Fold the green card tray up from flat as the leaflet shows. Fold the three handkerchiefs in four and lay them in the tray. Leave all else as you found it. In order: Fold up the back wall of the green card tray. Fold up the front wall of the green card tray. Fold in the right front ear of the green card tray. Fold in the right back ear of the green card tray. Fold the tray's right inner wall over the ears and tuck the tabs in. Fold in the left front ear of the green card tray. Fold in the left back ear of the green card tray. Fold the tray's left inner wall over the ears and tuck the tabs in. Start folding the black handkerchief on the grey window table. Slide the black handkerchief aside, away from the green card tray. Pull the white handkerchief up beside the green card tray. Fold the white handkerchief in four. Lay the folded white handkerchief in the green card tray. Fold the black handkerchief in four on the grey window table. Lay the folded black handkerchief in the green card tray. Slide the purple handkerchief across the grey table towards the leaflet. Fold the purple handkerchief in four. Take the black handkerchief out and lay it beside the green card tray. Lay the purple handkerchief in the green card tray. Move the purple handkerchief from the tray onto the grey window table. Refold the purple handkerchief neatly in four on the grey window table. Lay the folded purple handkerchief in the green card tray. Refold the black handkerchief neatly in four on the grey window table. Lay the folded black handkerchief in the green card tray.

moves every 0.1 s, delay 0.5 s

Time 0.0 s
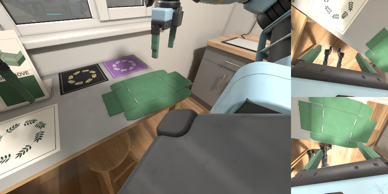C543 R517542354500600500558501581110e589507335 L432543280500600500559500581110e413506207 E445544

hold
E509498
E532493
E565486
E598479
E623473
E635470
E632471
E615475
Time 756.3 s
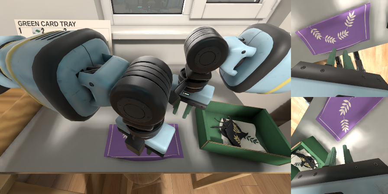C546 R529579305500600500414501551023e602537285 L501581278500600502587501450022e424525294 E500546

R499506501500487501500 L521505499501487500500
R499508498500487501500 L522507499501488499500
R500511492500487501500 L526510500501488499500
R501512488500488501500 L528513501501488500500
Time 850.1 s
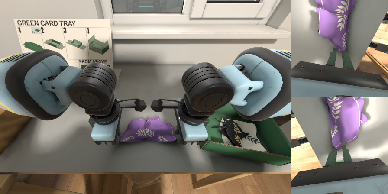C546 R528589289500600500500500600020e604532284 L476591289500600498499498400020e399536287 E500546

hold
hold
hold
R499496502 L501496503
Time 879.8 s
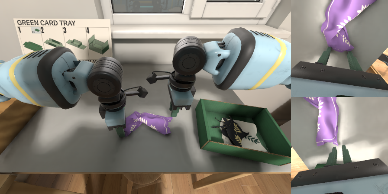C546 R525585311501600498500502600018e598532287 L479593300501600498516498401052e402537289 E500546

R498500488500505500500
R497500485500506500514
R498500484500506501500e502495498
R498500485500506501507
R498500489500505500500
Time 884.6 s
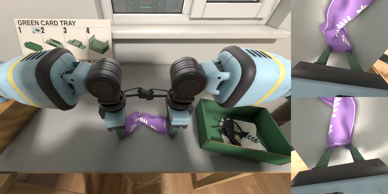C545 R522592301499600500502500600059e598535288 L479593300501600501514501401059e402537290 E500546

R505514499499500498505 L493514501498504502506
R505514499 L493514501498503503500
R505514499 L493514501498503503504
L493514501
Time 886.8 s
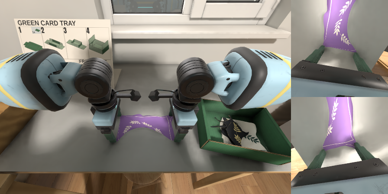C545 R526592301498600500499500600092e602536286 L474593301503600501497501400092e396538287 E500546

hold
hold
R506514501
R506515501499499497500 L493515500
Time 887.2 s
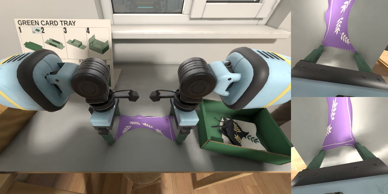C545 R527592301498600500498500600097e603536285 L472593301503600500496501400097e395538286 E500546

R507516501499499497503 L492516500498500504503
R507516501 L492516500
R507516501499499497503 L491516501498500504504
R507516501 L491517500
R507516501 L492517500499500504500
R507516501499499498500 L491516500499501503500
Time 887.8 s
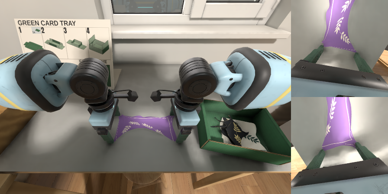C545 R527592301498600500497500600098e603536285 L472593301504600501496501400097e394539286 E500546

R507516501499499498503 L490516501499501503504
L490517501
R506516501499499497503 L491517502
L490516502
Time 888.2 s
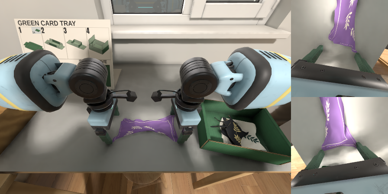C545 R528592301498600500496500600102e604536285 L471593301503600500495500400102e393539285 E500546

R506516501 L489516502499500504503
R506516501499500498500 L490517501
hold
hold
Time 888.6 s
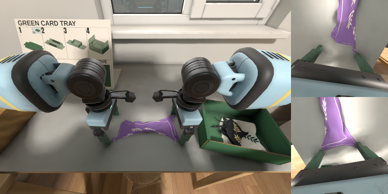C545 R529592301498600500495500600106e604536285 L470593301503600500493500400105e392539285 E500546

hold
R505515501 L492516502
R504514501 L491515503
R503514501499501497497 L492515503
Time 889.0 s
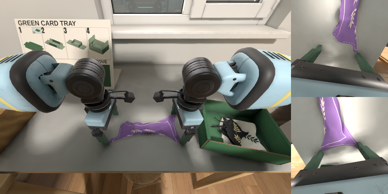C545 R529592301498600500494500600107e605536284 L469593301503600500492500400107e392539285 E500546

R501514501 L494514503499498503500
R500513501 L495514503499498503497
R499513501 L496514503
R499513501499501499500
L497514501499498502500
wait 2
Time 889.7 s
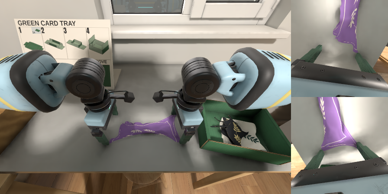C545 R529592301499600500494500600104e604536285 L469593301502600500492500400107e392539285 E500546

hold
hold
R498508501 L498509501498498501500
R497503501 L499505501
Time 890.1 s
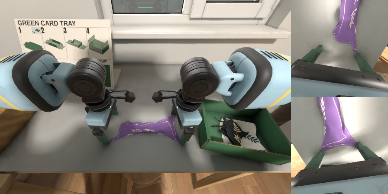C545 R529592301500600499495501600104e604536285 L469593301501600500492500400105e393539285 E500546

R497500501 L499502501
R498497500 L499499500498499501500
R499492500 L499494500
R500489500 L500489500
R500492500 L500492500
hold
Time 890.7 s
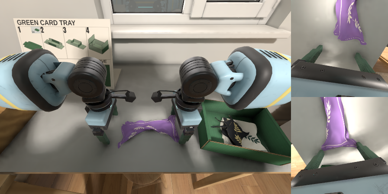C546 R529592300500600499495501600104e603536285 L469593300501600499493499400104e393538285 E500546

hold
hold
hold
hold
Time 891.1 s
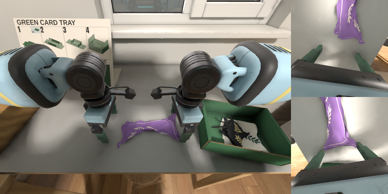C546 R528589300501600499495501600104e603534284 L469590300500600498494498400104e393537285 E500546

R500502500
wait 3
R500499500 L501499499500503500496
R500497500 L501498498500507500490
R500495500 L502496497500511500500
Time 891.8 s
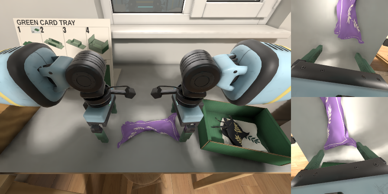C546 R528588300501600499495501600104e603534284 L469590300500600498494498400104e394537285 E500546

R500495500500500500497 L503494496500513500493
R500494500 L503494495500514500500
R500494500 L503495495499515500494
R500494500 L503494495499515500500e502495501
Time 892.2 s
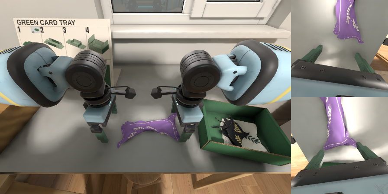C546 R528588300501600499495501600104e603534284 L469589300500600498491498400097e394537285 E500546

R500494500 L503494495500515500493e503494501
R500494500 L503494495500515500500e502496501
R500494500 L503495495500514500497e502497501
R500495500 L503496496500512500500
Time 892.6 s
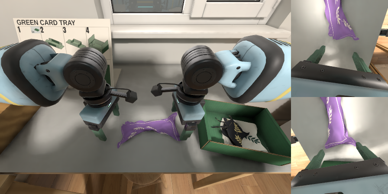C546 R528585300500600499495501600101e603533284 L470587298499600498471498404082e395536285 E500546

R500497500 L502496497500509500500
R500499500
hold
hold
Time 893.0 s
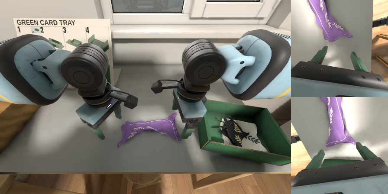C546 R528583300501600499495501600101e603531284 L472584296499600497450497413071e396534286 E500546

hold
L503501503500501500494
L506501506500503500481
L509502510500506500500
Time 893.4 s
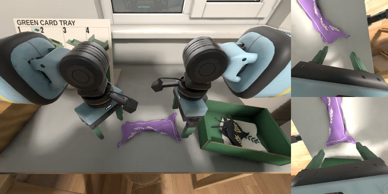C546 R528582300501600499495501600101e603531284 L472583295498600498441497419071e397534286 E500546

L512502513501507500486
L513502513501507499500
L512502513500507499494
L510502511500506500500
L508501508501504500500
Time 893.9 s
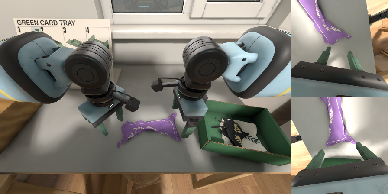C546 R528582300501600499495501600101e603531284 L474583296498600498440497420054e398534287 E500546

hold
L501500501
L500501500500500500500
hold
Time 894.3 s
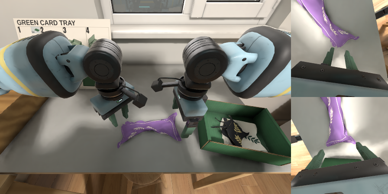C546 R528582300501600499495501600101e603531284 L479584302499600498431498428034e403535289 E500546

L500500500
hold
R500501500500500500497 L500500499500499500506
R500503500 L500501497500496500500
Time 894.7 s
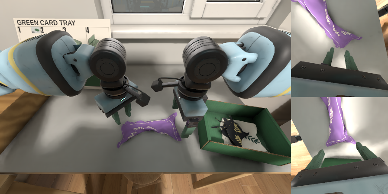C546 R528582300501600499495501600101e603531284 L481584304499600499429499430034e406535290 E500546

R500505499 L500503495500492500517
R500506499500501500500 L499504493500489500500
R501507500 L499504492500487500512
R501507500 L500504492500486500500
R501507500 L500504492499486500512e498498499
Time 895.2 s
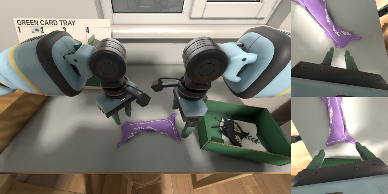C546 R528582300501600499495501600098e603531284 L481584303499600499430498429040e406535290 E500546

R500508500500501500500 L500504491499487500500
R500508499 L499504491500487500512
R501508499 L499506492500487500500
R501507500 L500507493500488500507
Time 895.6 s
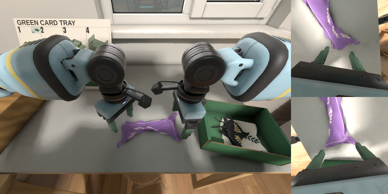C546 R528584300501600499496501600098e603532284 L481586301499600499441498419064e405536290 E500546

R500507500e500500500 L500508494500490500500
R500506500 L500509495500493500500
R500505500 L500509498
R500504500 L500507500
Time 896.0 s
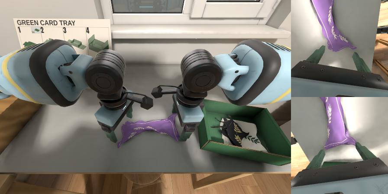C546 R529588300501600499497502600098e603534284 L481588297499600498459498409088e404536290 E500546

L500504500
R500500500500500500497
R500500500500500500496
R500500501500500500510
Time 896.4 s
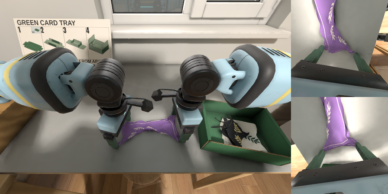C546 R529591300501600499497501600098e604535284 L480591294500600498473498404095e403537290 E500546

R500500501500500500503
hold
hold
hold
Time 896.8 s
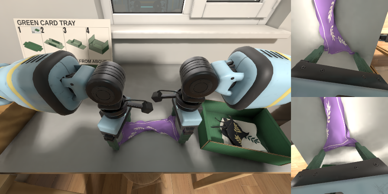C546 R529592300501600499497501600094e604535284 L480593294500600499474499404095e403538290 E500546

hold
R500502500 L500503500
R500505500 L500505500
R500507500 L500506499
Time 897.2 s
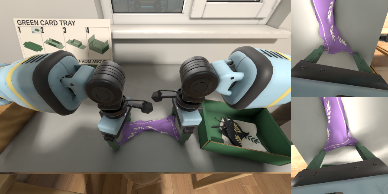C546 R529592300501600499497501600097e604535284 L480593294500600499474499404095e403538290 E500546

R500509500
L500507500
hold
R500507500
L500508500
hold
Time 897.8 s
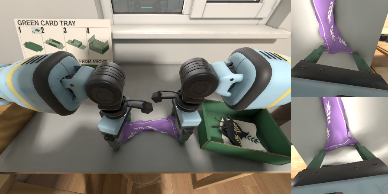C546 R529592300500600499497501600097e604536285 L480593295500600500474500404095e403539290 E500546

hold
hold
R500508500499500500500 L499507500498501501500
hold
R500507500
hold
L500508500
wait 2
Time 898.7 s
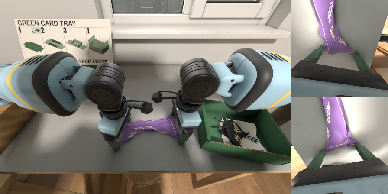C546 R529592300500600500497500600097e604536285 L480593295500600501474501404095e403539290 E500546

L499507499499500501497
R500508500 L498507499499499501500
L497508500498497500500
R501507500 L496508500498496500500
L495507499499494501497
L495507499499493501500
R501508500 L495508499498493501497
L495508499498494501500
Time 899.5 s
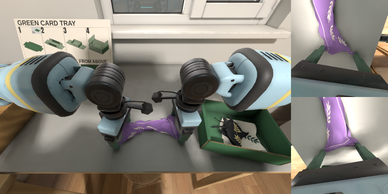C546 R529592300500600500497500600097e604536285 L480593295500600501475501403092e403539290 E500546

L495508499499494501500
R501507500 L494507499498493501500
L495508499498493501500
L495508499499494502500
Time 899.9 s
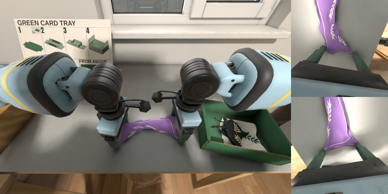C546 R529592300500600500497500600097e604536284 L479593294501600500483501401086e401539289 E500546

L496508499498496502500
hold
R501508500
hold
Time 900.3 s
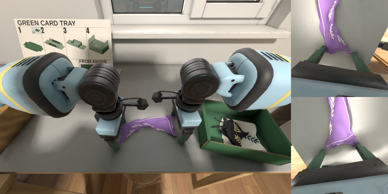C546 R529592300500600500497500600097e604536284 L478593294501600500491500400086e400539289 E500546

hold
R500504500 L497505499
R500500499 L496503499497500501500
R500497499 L497501500
R500495500 L498498500
R500490500499500500500 L499492499
R501487500 L500487500
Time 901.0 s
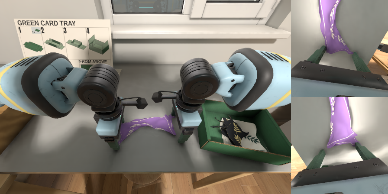C546 R529592300500600500497500600097e604536284 L477593294501600501497501400086e400539288 E500546

R501490500 L500490500
hold
hold
hold
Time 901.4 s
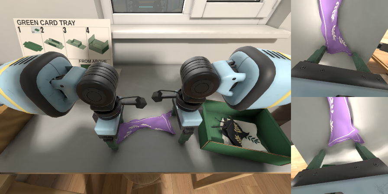C546 R529591300500600500497500600097e604535284 L477592294500600499497499400086e399539288 E500546

R494497501500501500494 L500499500500499499500
R488493502500501501482
R482491503500502502500 L499499500500498498500
R477491503500503503488 L500498500500498498497
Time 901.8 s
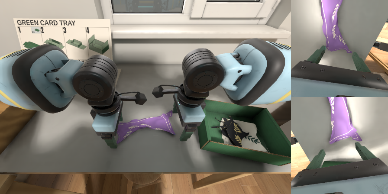C546 R529587300500600499497501600097e604534284 L476589293500600498497498400086e399537288 E500546

R473493503500501503500 L500498500500498498500
R473496502500499502487e478496509 L499498499500498498500
R472500501500498502500e477498509 L499498499500497497500
R471501501500498502487e478499508 L499498500
